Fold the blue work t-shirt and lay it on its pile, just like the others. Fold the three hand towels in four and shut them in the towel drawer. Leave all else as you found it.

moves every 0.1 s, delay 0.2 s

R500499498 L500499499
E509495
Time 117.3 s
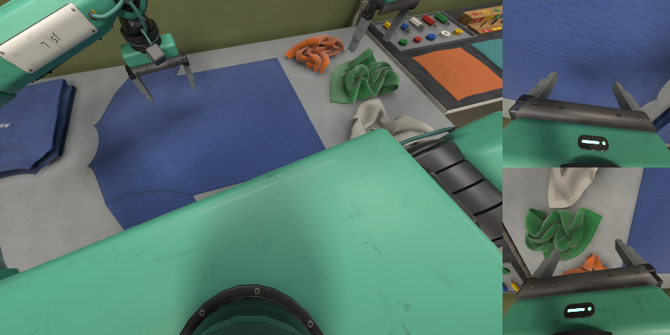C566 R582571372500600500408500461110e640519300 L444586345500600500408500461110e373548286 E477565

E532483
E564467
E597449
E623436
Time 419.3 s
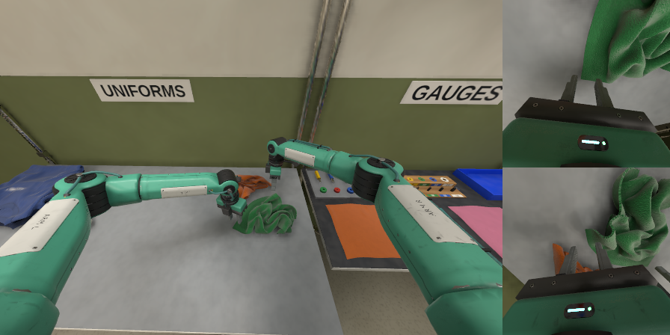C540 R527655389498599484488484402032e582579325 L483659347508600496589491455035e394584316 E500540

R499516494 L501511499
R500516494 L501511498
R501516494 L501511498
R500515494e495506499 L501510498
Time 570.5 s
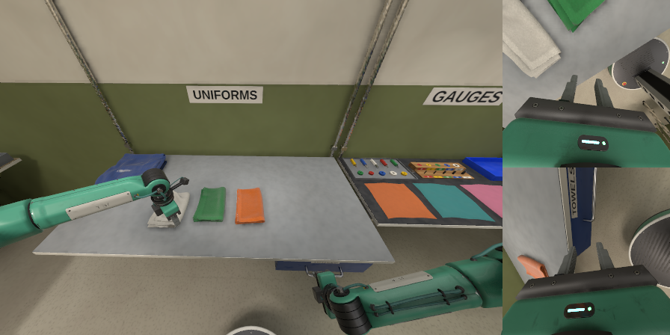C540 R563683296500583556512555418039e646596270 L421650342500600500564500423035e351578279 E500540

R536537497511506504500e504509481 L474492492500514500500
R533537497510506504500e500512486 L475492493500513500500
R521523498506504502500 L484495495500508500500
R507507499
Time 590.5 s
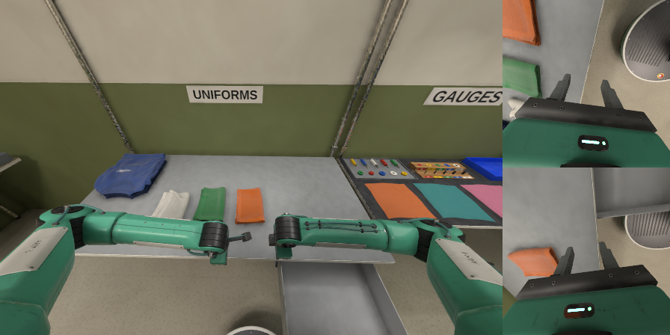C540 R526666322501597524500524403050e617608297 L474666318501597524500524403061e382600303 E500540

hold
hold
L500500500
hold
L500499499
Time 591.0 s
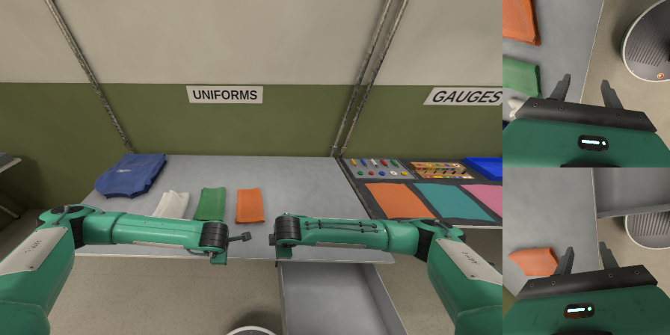C540 R526666322500597524500524403050e618608297 L474666319501597524500524403061e382600304 E500540

hold
hold
B501502500
B504509500
B509518500
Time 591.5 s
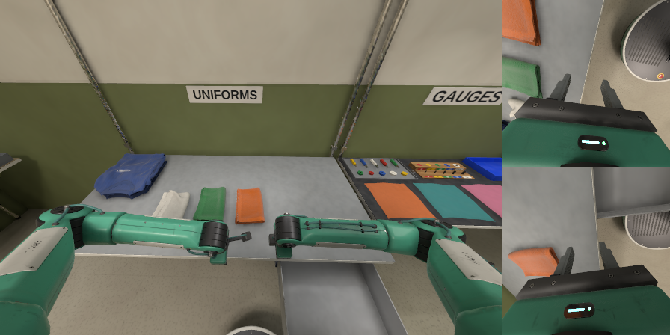C540 R526666322500597524500524403050e617608298 L474666319501597524500524403061e381600304 E500540

B513527500
R496500500 B517536500
B521544500
B525550500
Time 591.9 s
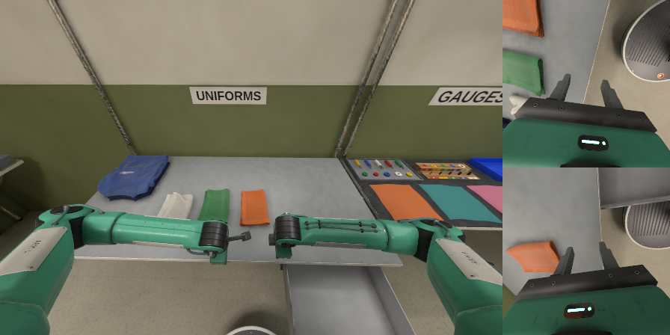C540 R525666322500597524500524403050e616608298 L473666319500597524500524403061e380600304 E500540

B527555500
B529559500
B529561500
B530561500
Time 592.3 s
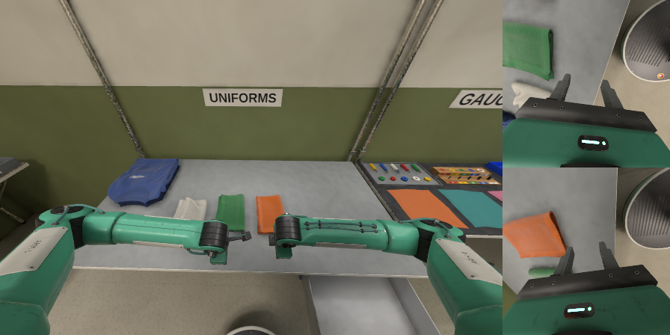C540 R526667322500597524500524403050e617608297 L474666319500597524500524403061e381600304 E500540

B529560500
B528558500
B526554500
B524548500
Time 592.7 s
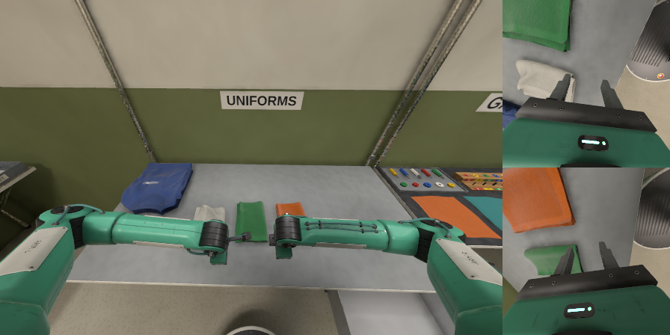C540 R526666322500597524500524403050e618608297 L474666319501597524500524403061e382600303 E500540

B520541500
B516533500
B512525500
B508516500
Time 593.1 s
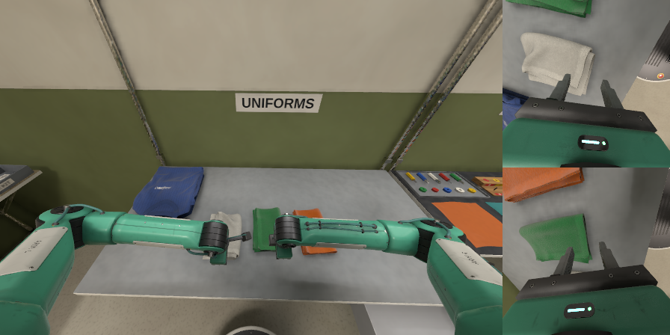C540 R527666322501597524500524403050e619608297 L474666318501597524500524403061e383600303 E500540

hold
R502499499
hold
hold
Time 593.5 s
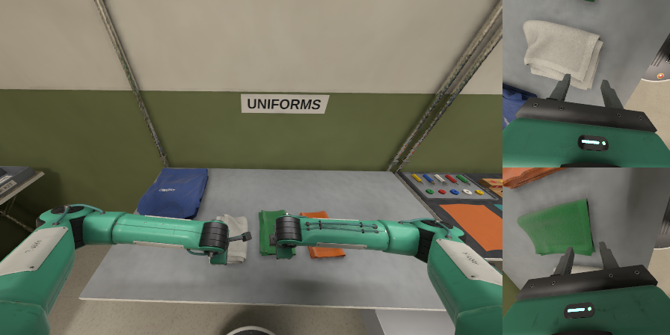C540 R526666322501597524500524403050e618608297 L474666318501597524500524403061e383600303 E500540

hold
hold
hold
hold
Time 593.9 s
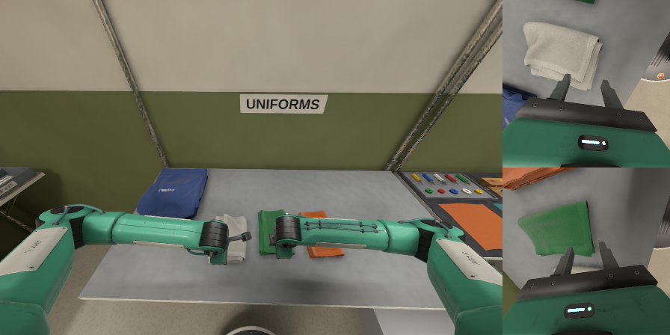C540 R526666322500597524500524403050e618608297 L474666319501597524500524403061e382600303 E500540

hold
R500507503499500500500 L500507502499500500503
R500515507498500500503 L499516504497500500504
R500519509 L499519505496500500500
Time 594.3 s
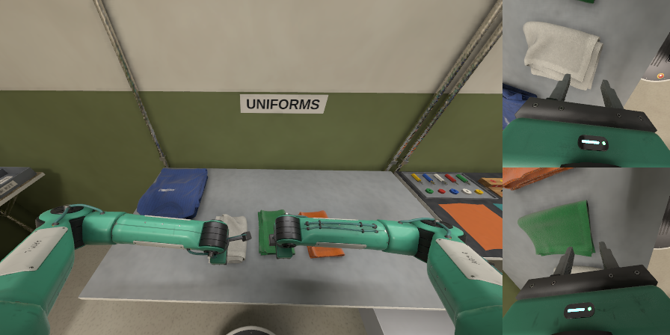C540 R526668323500597524500524403050e617608298 L474667319501597524500524403063e382600304 E500540

R500518508498501500500 L499518504497500500503
R500518506498501501500 L500519503497500501500
R500518504 L499519503497500501500
R500519503499500500500 L500519503498500500500
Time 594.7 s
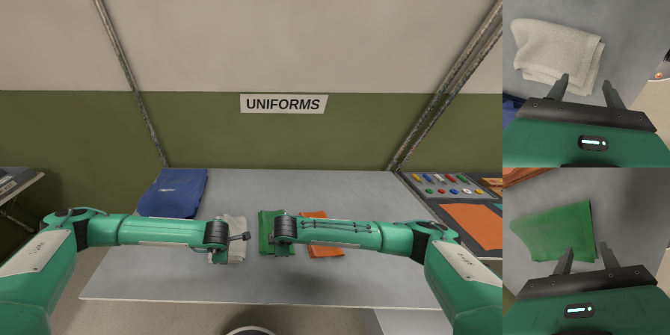C540 R526676326500598520499520402053e616610297 L474676321500598518500518402068e383603303 E500540

R500519503 L500519502499500500500
R500519503 L500520501
R500518501 L499518501
R500511500 L500511501
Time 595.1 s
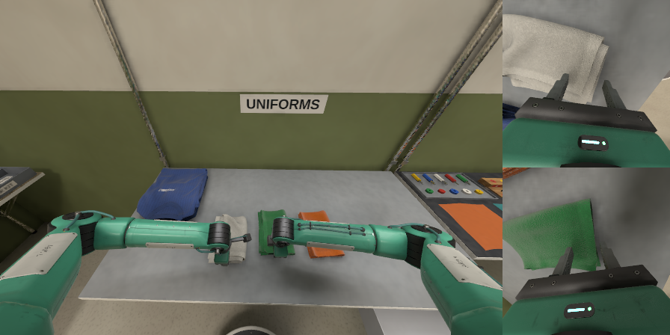C540 R526684328500598519499519402053e614614295 L473685323500599516500516401068e385606302 E500540

R500503499
hold
hold
hold
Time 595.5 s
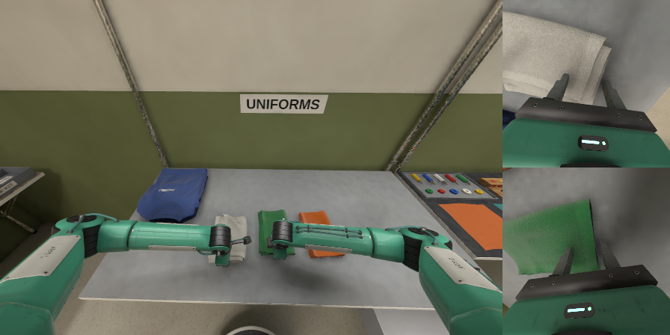C540 R526688328500598519499519402053e614615295 L473688323500599516500516401067e385608302 E500540

R500501500 L499500499499501500500
R499501500 L499502500
hold
R500500500 L500502500500500499500
R500501500 L500503500
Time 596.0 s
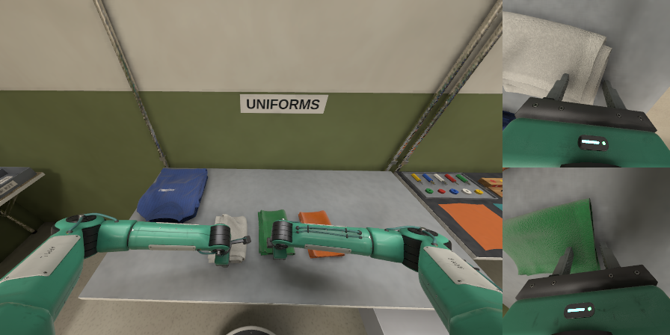C540 R526688329500598519499519402053e613615295 L473688324500599515499515401067e385608302 E500540

hold
R500501499
R500501500499500500497 L500501500500500500496
R500501501500500500500 L500502501501500500500
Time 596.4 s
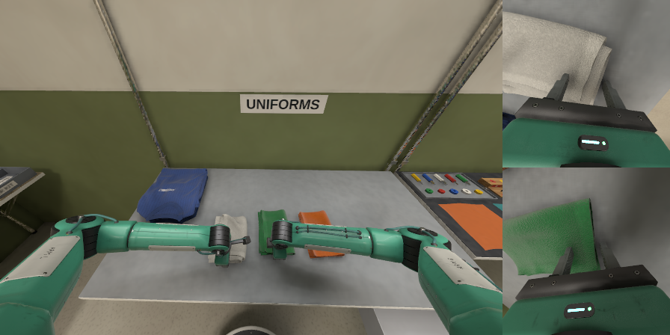C540 R526688329500598520499520402053e613615295 L473689324501599515499515401067e385608301 E500540

R500501501501500500496 L500502501501500500495
R500501501 L500501502501500500500
R500501501501499500496 L500501501501500501493
R500501501 L500501502502500501500
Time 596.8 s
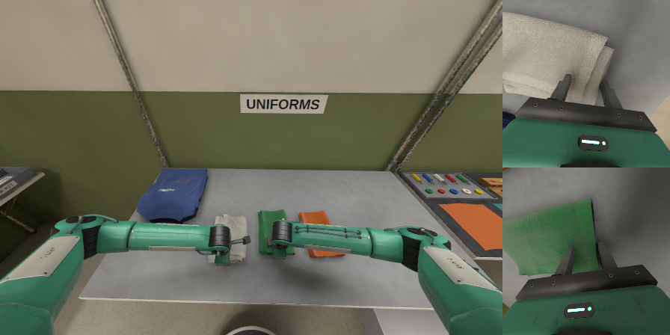C540 R526689330500598520499520402046e613615295 L473689325501599517499517401058e385608301 E500540

R500501500501500500497 L500502501502500500496
R500501501502500500500 L500501502502500500500
R500502501502500500496 L499501502502500500494
R500501501502500500500 L500502503502500500500
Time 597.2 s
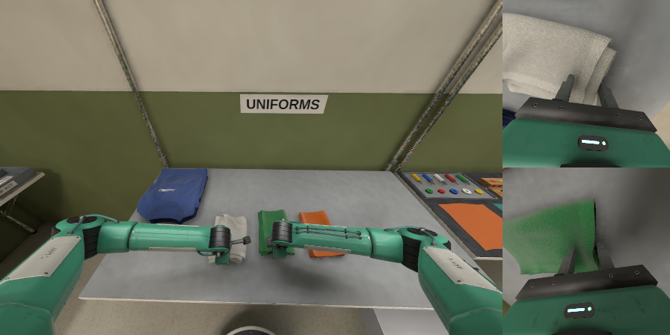C540 R526689331500597523500523403040e613615295 L473689326500598520499520402048e385608301 E500540

R500501500502500500497 L500501502502500500496
R500502501 L500501503503500500500
R500502501501500500495 L500502502503500500495
R500501501502500500500 L499501502503500500500
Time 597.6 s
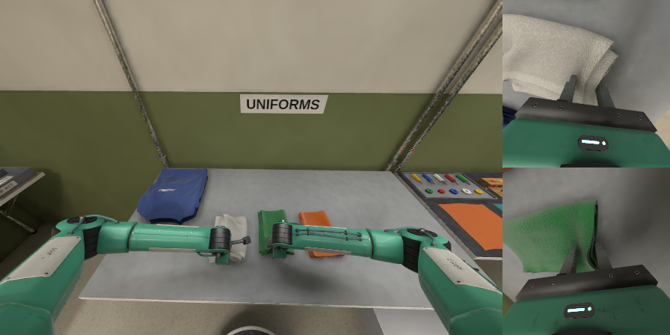C540 R526689331500597526499526403034e613616295 L473689327500597524499524403038e385609301 E500540

R500501500502500500497 L499501502503500500495
R500501501502500500500 L500502503503500500500
R500502501502500500495 L500501502503500500495
R500502501502500500500 L500501502503500500500
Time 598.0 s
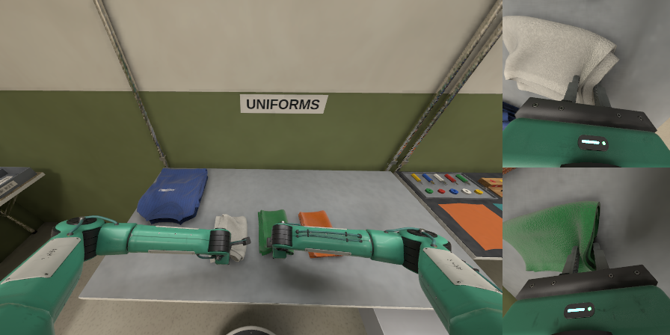C540 R526688332500596529499529404027e613616295 L473689328501596529499529404028e385609301 E500540

R500501500502500500490 L500501502502500500490
R500501500501500500490 L500501502501500500490
R500503499500500500491 L499502500501500500491
R500503498500500500491 L499502499500500500491
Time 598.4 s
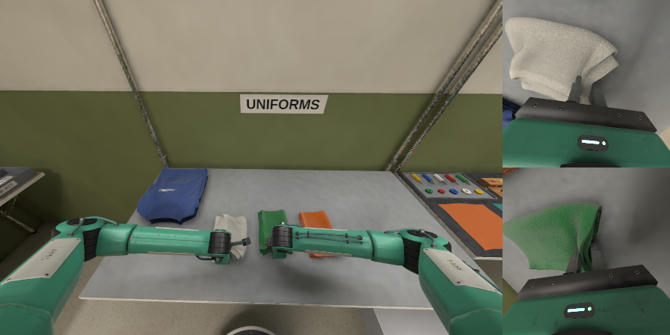C540 R526688333500595533499533405018e614616294 L473689330501595532499532405018e385609300 E500540

R500503497499500500492 L500502499500500500492
R500503498499499500492 L500502499500500501492
R500502498499499500492 L500502499500500501492
hold
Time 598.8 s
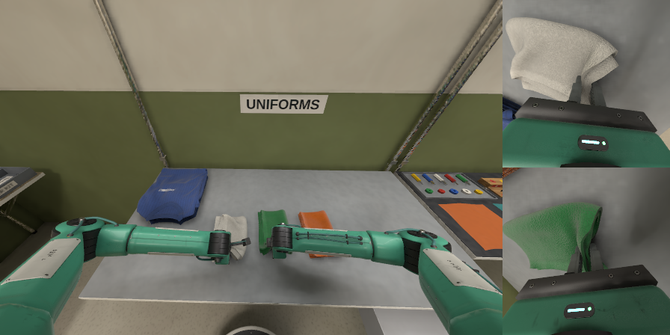C540 R526688333500594533499533406015e614616294 L473689330501594533499533406016e385610300 E500540

R501503497499500500500
hold
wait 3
R500497498497500500500 L499496500498500500500
R500491499496500499500 L499489502497500500500
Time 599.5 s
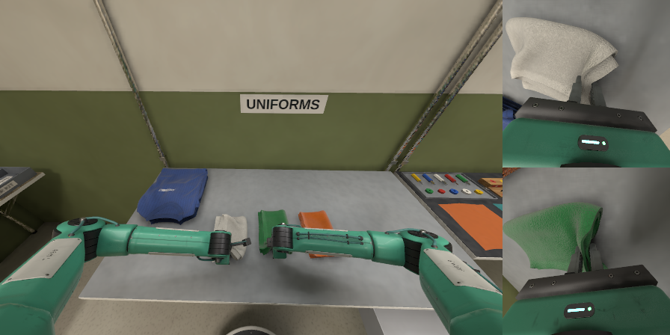C540 R526688333500594533499533406015e614616294 L473689330500594533499533406016e385610300 E500540

R500488500496500499500 L500485503497500500500
R500486500497500500500 L501483503497500500500
R500484501497500500500 L500483502497500500500
R500483501497500500500 L500483502497500500500
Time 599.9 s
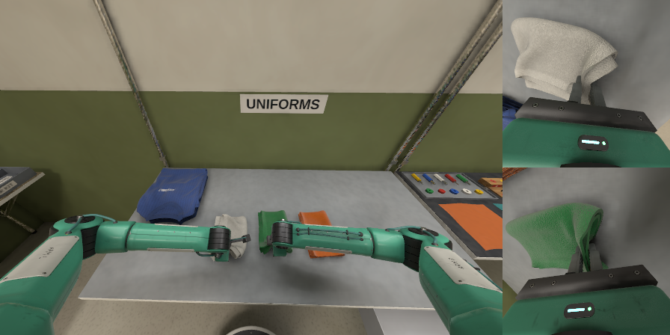C540 R526684333500596529499529404013e614614295 L473684330500596529499529404016e385606302 E500540

R499484502497500500500 L500483503497500500500
R500484503497500500500 L500484504497500500500
R500484503497500500500 L500484504497500500500
R500484502497500500500 L500484503497499500500
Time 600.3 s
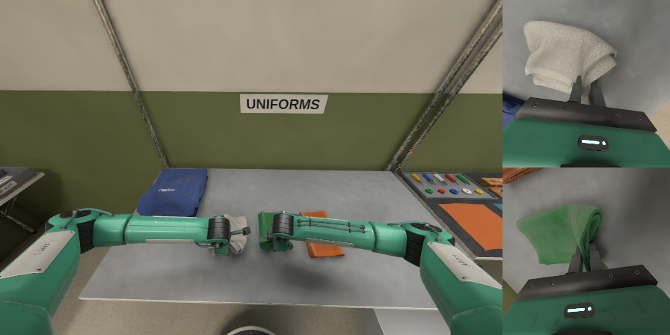C540 R526678334501597524499524403013e614611298 L473677332501597524499524403016e384602303 E500540

R499484503497500500500 L501484503497500500500
R499484503496500500500 L501484504497500500500
R499484503496500500500 L501484505497500500500
R499484504497500500500 L501485504497500500500
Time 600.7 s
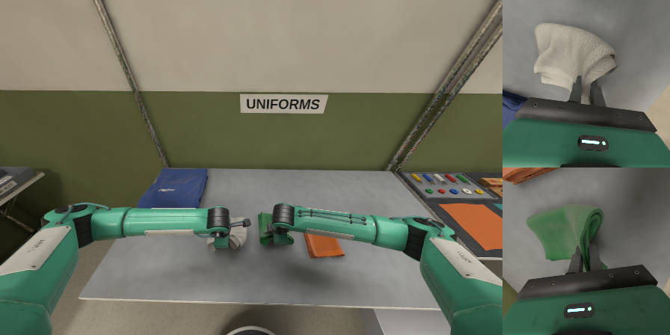C540 R526671336500598520499520402013e614608300 L474670334501598520499520402016e384599305 E500540

R499489502 L501490502
hold
hold
hold
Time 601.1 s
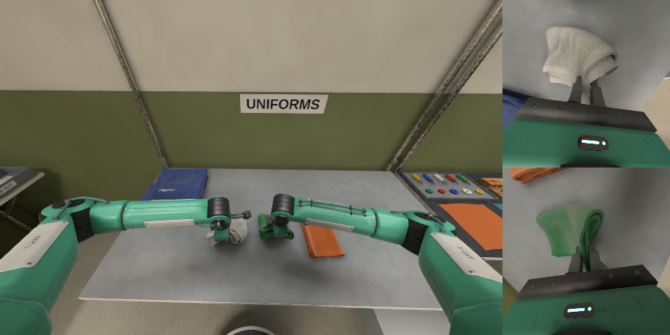C540 R525666337500599516499516401013e614606301 L474666335501599517499517401015e384597306 E500540

hold
hold
hold
hold
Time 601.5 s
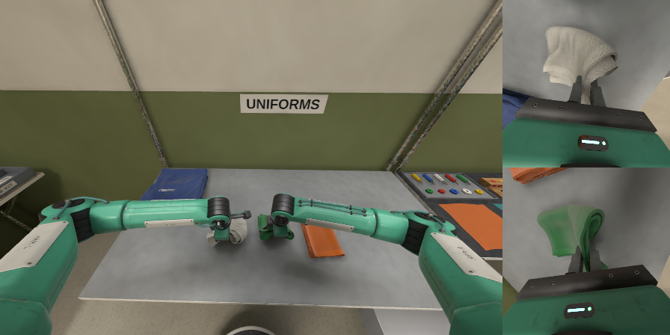C540 R525666337500599517499517401013e614606301 L474666335501599517499517401015e384597306 E500540

hold
R499488503498500500500 L501488502499500500500
R499476507496500500500 L501477506497500500500
R498471508496500500500e497484511 L501471508496500500500
R499472506496500500500 L501472507496500500500
R498471505496500500500 L501472506497500501500
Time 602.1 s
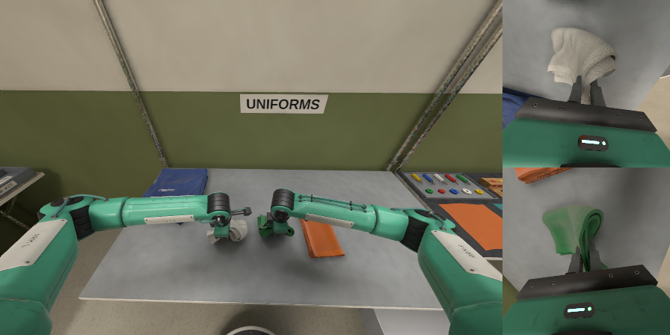C540 R525660339501599513499513401013e613602304 L474660337501599514499514401015e384593308 E500540

R499471504496500500500 L501472505497500501500
R499472502496500501500 L501471505496500500500
R499471501496500501500 L501471504496500500500
R499471500496500500500 L501472503496500500500
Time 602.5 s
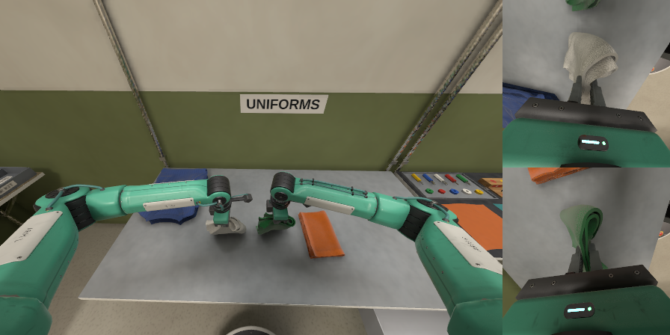C540 R525648342500600508499508400013e612597307 L474648340500600508499508400015e385587311 E500540

R499471500496500500500 L500472503496499500500e503485506
R499472499496500500500 L500471503497499500500e503483506
R500473499497500500500 L500472502497500500500
R500483499498500500500 L501483500
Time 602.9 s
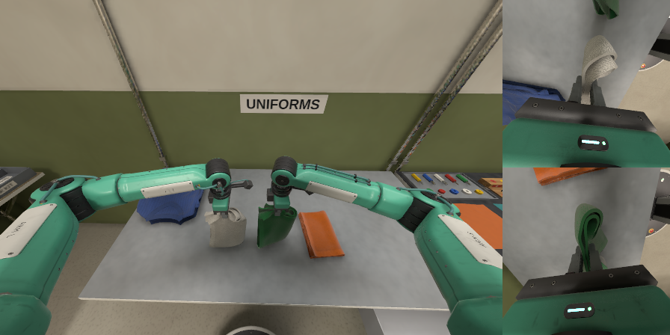C540 R524636342500600502499502400013e611591310 L475636342500600502500502400015e386581313 E500540

R500493499 L500494499
hold
hold
hold
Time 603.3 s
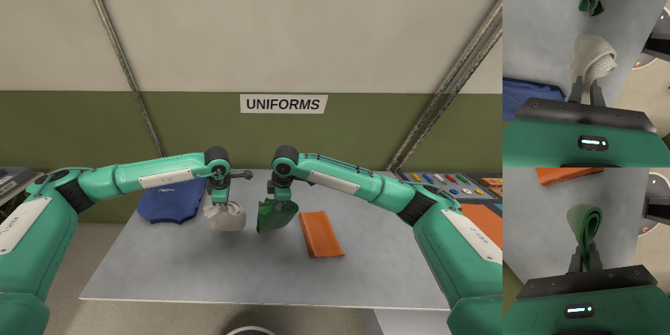C540 R524630342500600500499500400013e610590311 L475630342500600500499500400015e386579314 E500540

hold
hold
B496496500
B489490500
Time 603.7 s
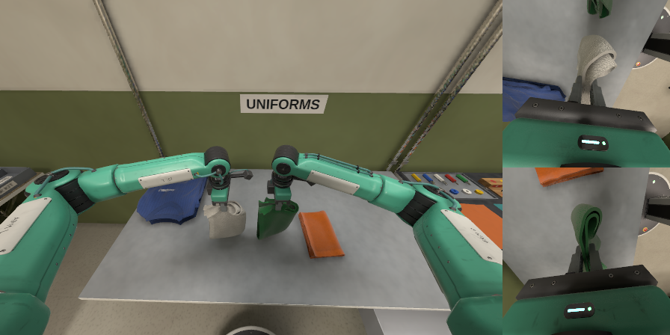C540 R524630342500600500499500400013e610590311 L475630342500600500499500400015e386579314 E500540

B482482500
B475476499
B469470499
B464465499
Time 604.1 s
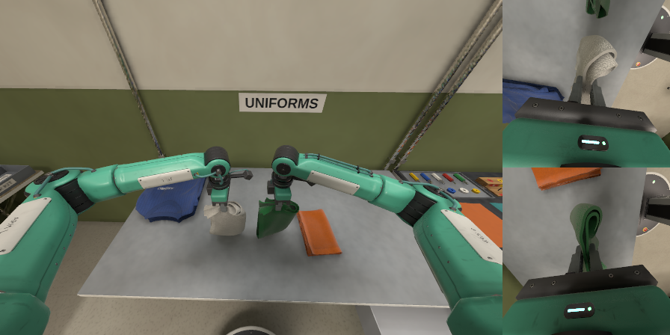C541 R525630341500600500499500400013e614590308 L475630342500600500499500400015e389579311 E500540

B459460500
B455457499
B453454499
B452453499
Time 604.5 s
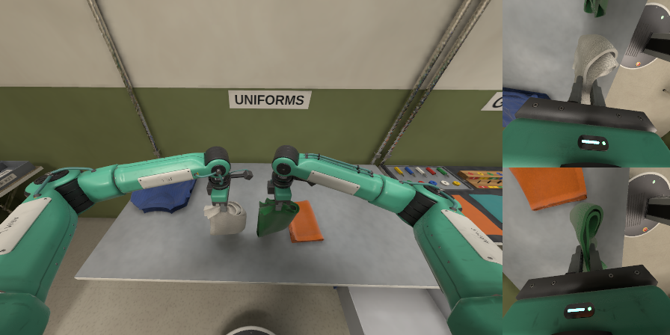C540 R524630342500600500499500400013e613590307 L475630342500600500499500400015e389579310 E500540

B451452499
B450452499
B452453499
B455456499
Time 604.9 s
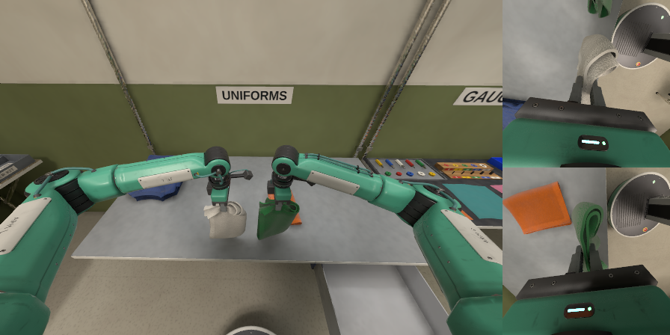C540 R524630342500600500499500400013e613590308 L475630342500600500499500400015e389579311 E500540

B459460499
B463464499
B468469499
B474475499
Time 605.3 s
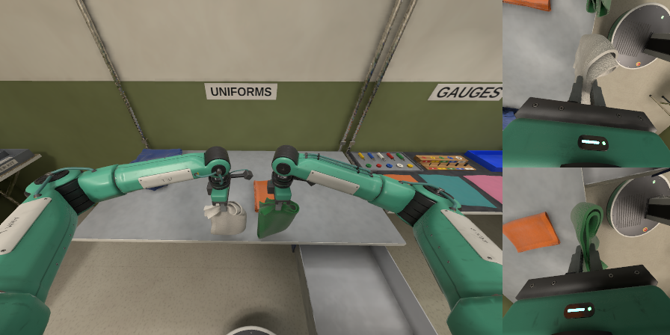C540 R524630343500600500499500400013e612590310 L475630343500600500499500400015e388579312 E500540

B480481500
B487488500
B495495500
B499495500
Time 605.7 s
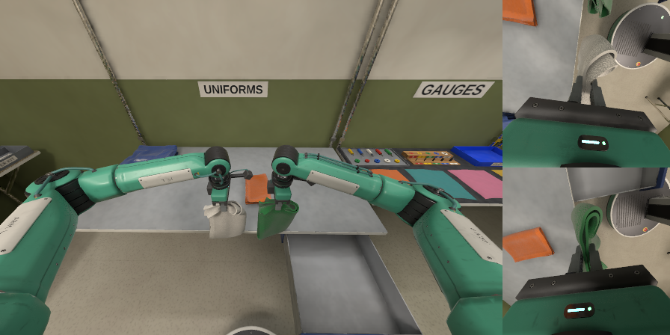C540 R524630343500600500500500400013e610590311 L475630343500600500499500400015e386579314 E500540

B500487500
B500476500
B501466501
B500457501
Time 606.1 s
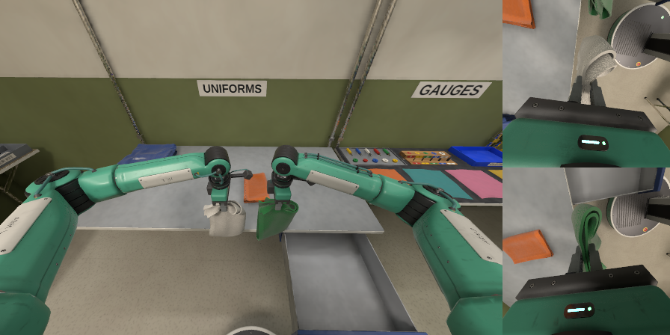C540 R525630342501600500499500400013e614590310 L476631342501600500499500400015e390579313 E500540

B500450500
B500443500
B500438501
B500435501
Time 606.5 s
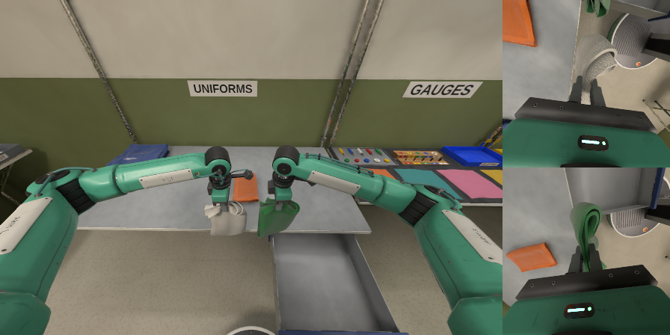C540 R524630342500600500499500400013e614590311 L475630342500600500499500400015e390579314 E500540

B500433500
B500432500
B500433501
B500436501
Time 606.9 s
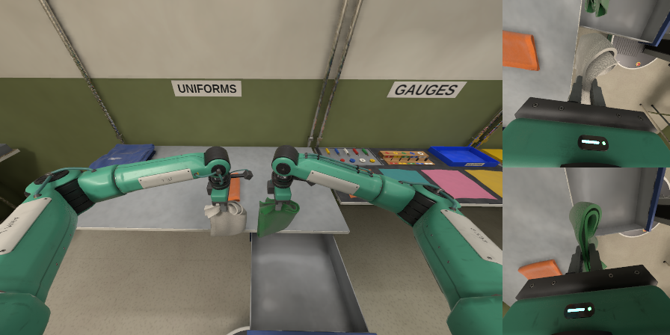C540 R524630342500600500499500400013e614590311 L475630342500600500499500400015e390579314 E500540

B500440500
B500446500
B500453501
B500462501
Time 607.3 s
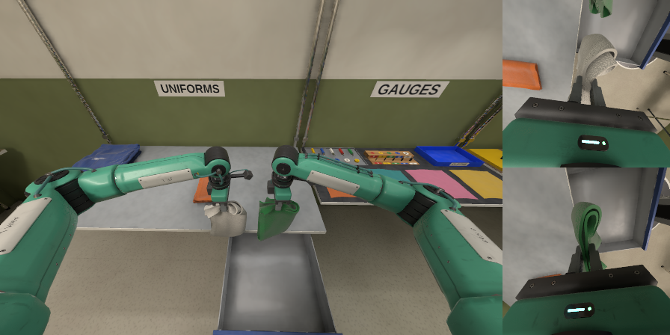C540 R524630342500600500499500400013e613590311 L475630342500600500499500400015e388579314 E500540

B500471500
B500481500
B500491500
hold
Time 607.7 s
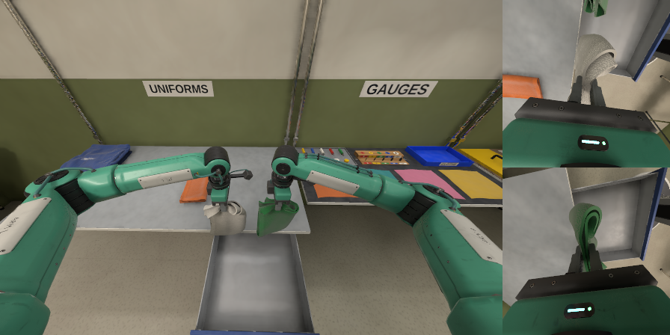C540 R524630342499600500499500400013e610590311 L474630342500600500499500400015e386579313 E500540

hold
hold
hold
hold
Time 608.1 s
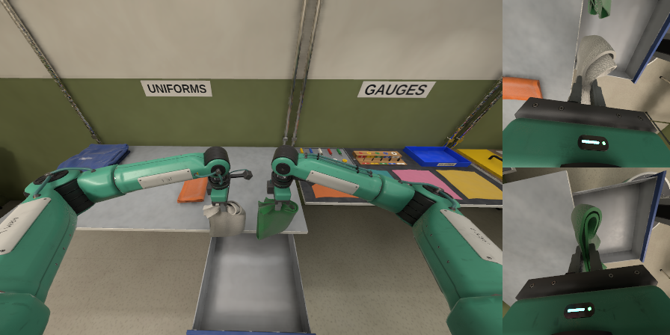C540 R524630342500600500500500400013e611590311 L475630342500600500499500400015e387579314 E500540

hold
hold
hold
hold
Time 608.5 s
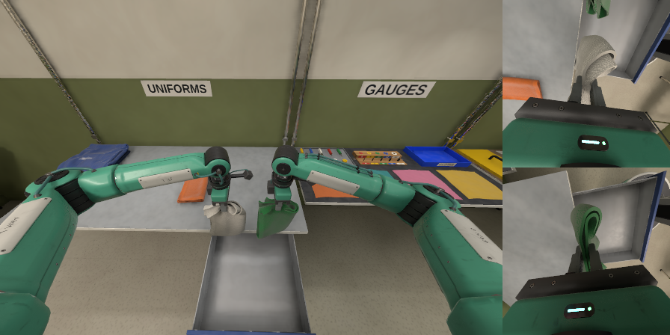C540 R524630342500600500499500400013e610590311 L475630342500600500499500400015e386579314 E500540

hold
hold
hold
hold
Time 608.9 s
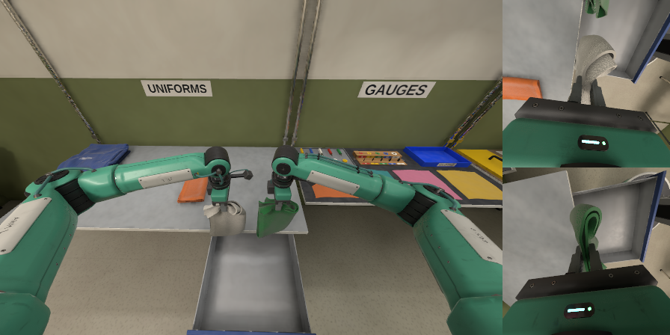C540 R524630342500600500499500400013e611590311 L475630342500600500499500400015e386579314 E500540

hold
hold
hold
hold
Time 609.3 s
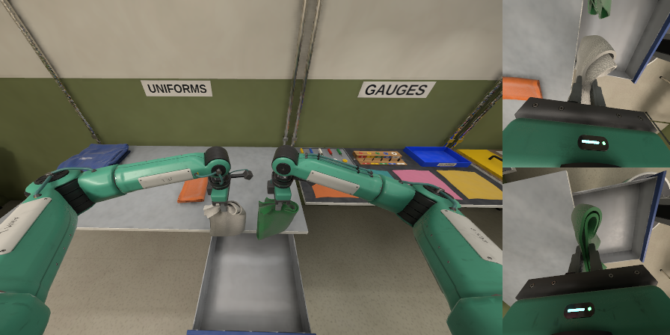C540 R524630342500600500499500400013e611590311 L475630342500600500499500400015e386579314 E500540

hold
hold
hold
hold
